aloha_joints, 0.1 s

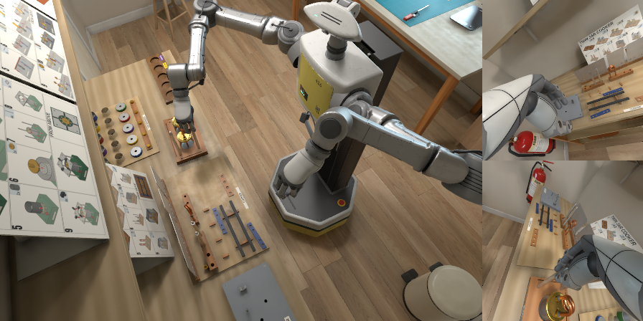R joints 78 70 -74 119 94 -48 0, 598 -158 1033, -1 -1 -100, 42 91 -2, 1, tips 17 43 134, 26 59 136, 6 61 135, -11 44 65. L joints 47 115 -9 144 99 -82 75, 424 362 1255, 0 0 -100, -96 -26 0, 35, tips 14 -25 134, 26 -77 136, 7 -77 135, -11 -43 71. Torso joints 726. Base. Camera 657 691 2061, -15 -50 -85, -91 41 -8
[0.819, 1.999, -0.150, 2.517, 1.733, -1.426, 1.308, 0.34, 0.014, -0.025, 0.134, 0.026, -0.077, 0.136, 0.007, -0.077, 0.135, -0.011, -0.043, 0.071, 1.365, 1.217, -1.288, 2.077, 1.646, -0.832, 0.008, 0.01, 0.017, 0.043, 0.134, 0.026, 0.059, 0.136, 0.006, 0.061, 0.135, -0.011, 0.044, 0.065, 0.726, 0.000, 0.000, 0.000]

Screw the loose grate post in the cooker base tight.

[0.814, 1.976, -0.128, 2.509, 1.733, -1.455, 1.309, 0.34, 0.014, -0.025, 0.134, 0.026, -0.076, 0.136, 0.007, -0.077, 0.135, -0.011, -0.043, 0.071, 1.304, 1.222, -1.281, 2.213, 1.160, -0.927, 0.738, 0.00, 0.019, 0.065, 0.124, 0.023, 0.046, 0.130, 0.006, 0.051, 0.130, -0.011, 0.045, 0.062, 0.724, 0.000, 0.000, 0.000]
